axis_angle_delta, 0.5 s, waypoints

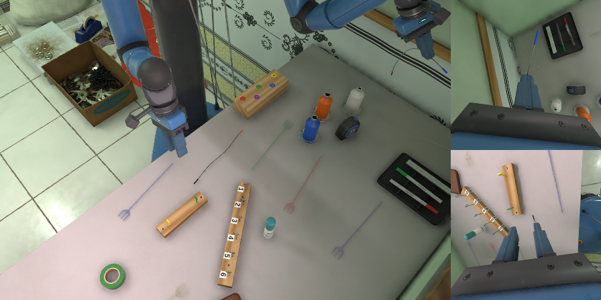R 440 -235 171, 32 -2 -95, -91 -27 -31, 30. L 582 416 332, 45 35 -82, -16 -87 -46, 0. Base. Camera 981 -364 995, -48 24 -84, 47 88 -1

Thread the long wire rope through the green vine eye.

right position: 0.0 0.0 0.0
left position: 0.0 0.0 0.0; gripper: 0.0
base: -0.1 -1.1 0.0
